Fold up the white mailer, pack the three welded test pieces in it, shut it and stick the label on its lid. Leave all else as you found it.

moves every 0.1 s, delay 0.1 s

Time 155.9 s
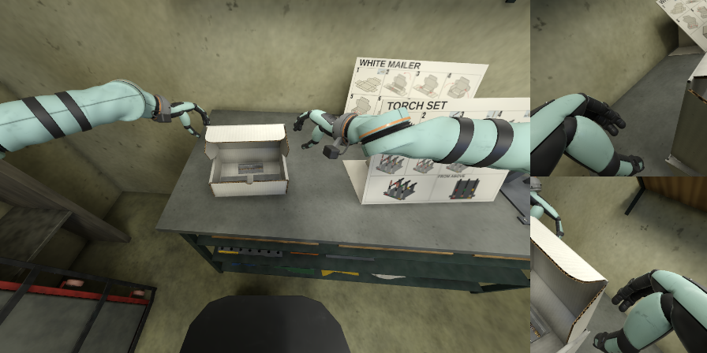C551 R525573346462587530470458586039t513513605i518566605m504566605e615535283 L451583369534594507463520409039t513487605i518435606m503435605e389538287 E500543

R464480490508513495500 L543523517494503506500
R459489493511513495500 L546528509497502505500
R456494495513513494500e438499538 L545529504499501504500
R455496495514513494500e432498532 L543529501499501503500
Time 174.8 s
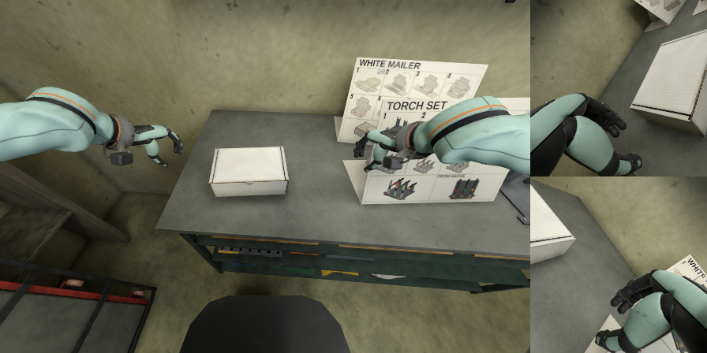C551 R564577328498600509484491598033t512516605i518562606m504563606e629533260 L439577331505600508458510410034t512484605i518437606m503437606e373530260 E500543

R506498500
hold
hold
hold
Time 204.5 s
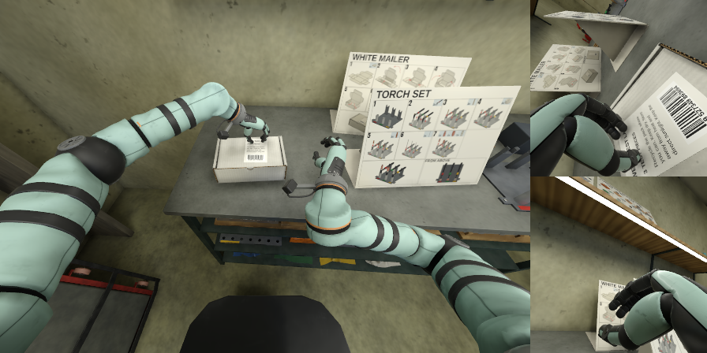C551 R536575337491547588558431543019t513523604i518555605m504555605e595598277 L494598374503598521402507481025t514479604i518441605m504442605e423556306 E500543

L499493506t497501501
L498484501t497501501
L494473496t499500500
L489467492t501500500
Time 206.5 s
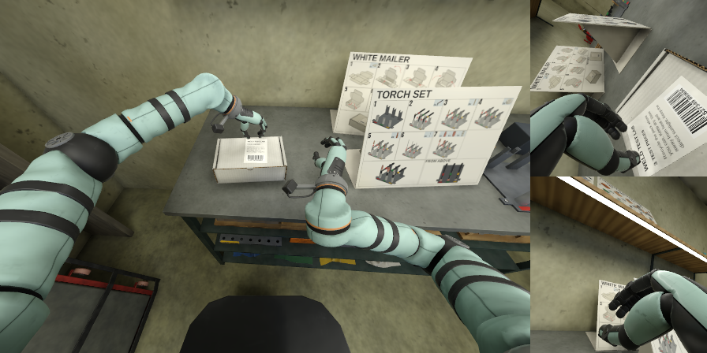C551 R536576336491547588558431543019t513523604i518555605m504555605e595598276 L491593373503598521402507481026t513480605i518441605m504442605e421554305 E500543

L503510501
L502509501
L501505502
L500504504
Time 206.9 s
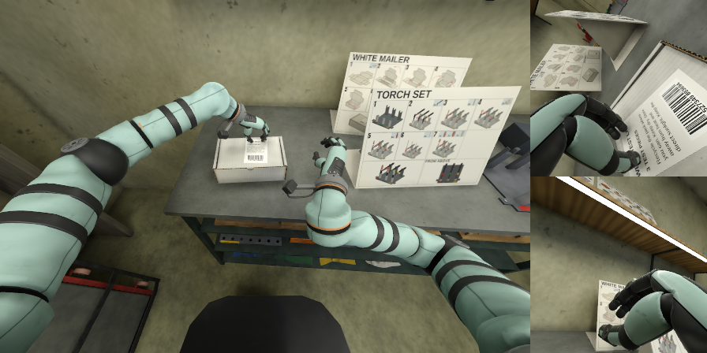C551 R536576336491547588558431543019t513523604i518555605m504555605e595598277 L493598375503598521402507480027t513481605i518441605m504442605e424557306 E500543

L499504507
L499504508
Lt497498500
hold
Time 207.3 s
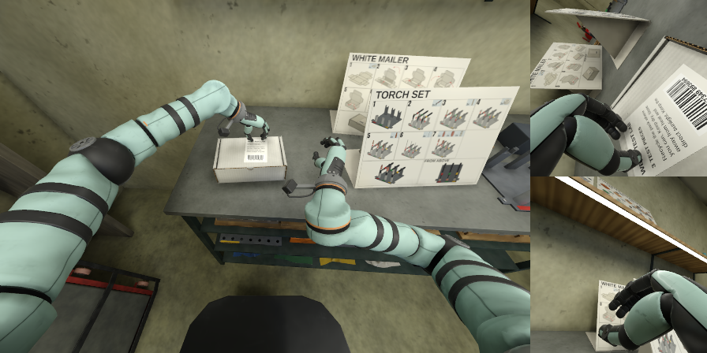C550 R536576337490547588558431543019t513523604i518555605m504555605e595598278 L493598378502598521402507480026t515480605i518441605m504442605e427557307 E500543

Lt496499500
Lt496499500
Lt496500500
R500499500 L500503501t495500500
L500495501
L499485500
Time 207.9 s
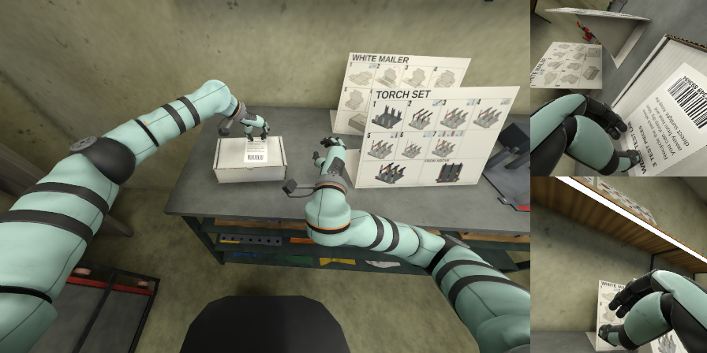C550 R536576337491547588558431543019t513523604i518555605m504555605e595598277 L493598378502598521402506480025t514479604i518441605m504442605e427557307 E500543

L495473497t500501500e492484500
L490466492t502500500
L480463485
L470462480t502500500
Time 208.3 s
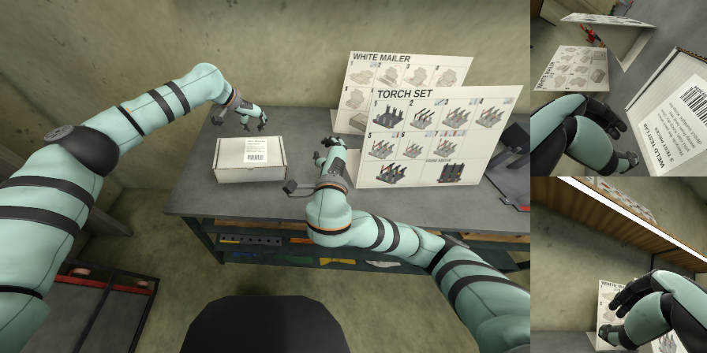C551 R536575336491547588558431543019t513523604i518555605m504555605e595598276 L491589376503598522402507480026t511480605i518441605m504442605e423551306 E500543

L466462478
L468465480
L480478487
L494491495
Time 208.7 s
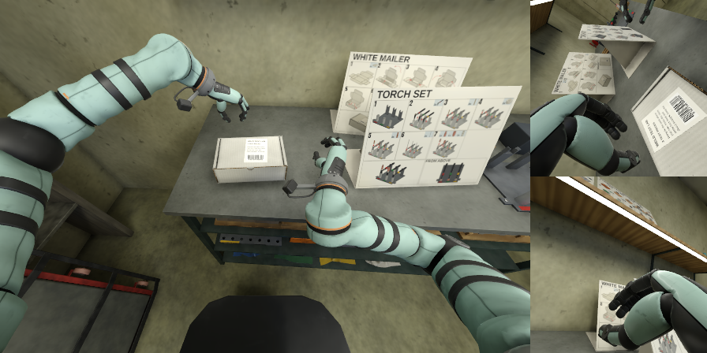C551 R536575336490547588558431543019t513523604i518555605m504555605e596598277 L477572367503597522402507480026t513480605i518441605m504442605e408543301 E500543

hold
hold
hold
hold
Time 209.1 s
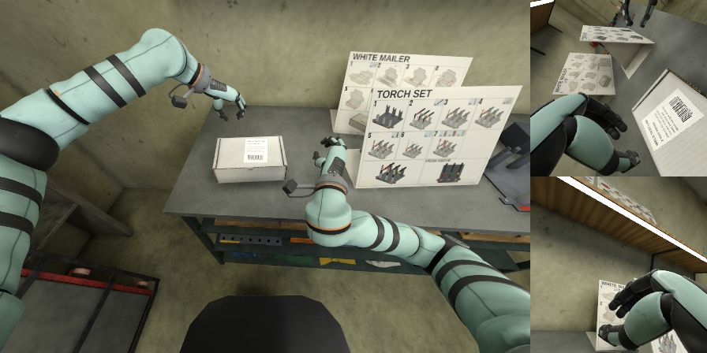C551 R536575336491547588558431543019t513523604i518555605m504555605e595598276 L476571367503598521402507481026t513480605i518441605m504442605e406542300 E500543

hold
hold
hold
L500499499
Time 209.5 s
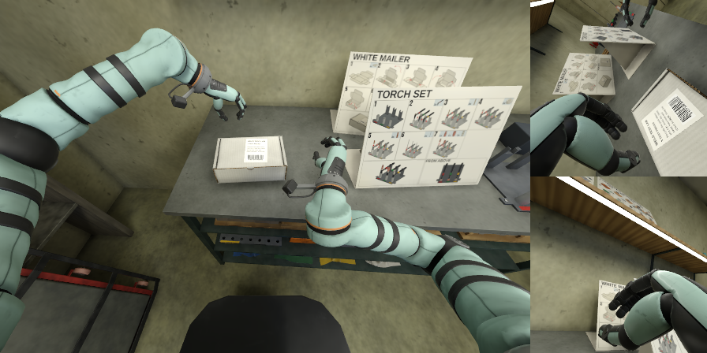C551 R536575336491547588558431543019t513523604i518555605m504555605e595598277 L477571367503598521402507481026t513480605i518441605m504442605e407542300 E500543

hold
hold
hold
hold
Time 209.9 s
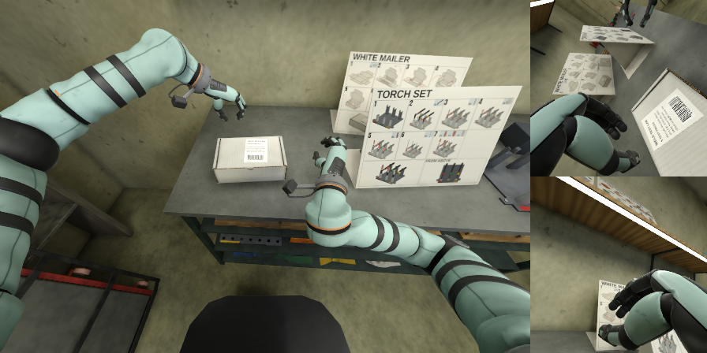C551 R536575336491547588558431543019t513523604i518555605m504555605e595598277 L476571367503598521402507481026t513480605i518441605m504442605e406542300 E500543

done
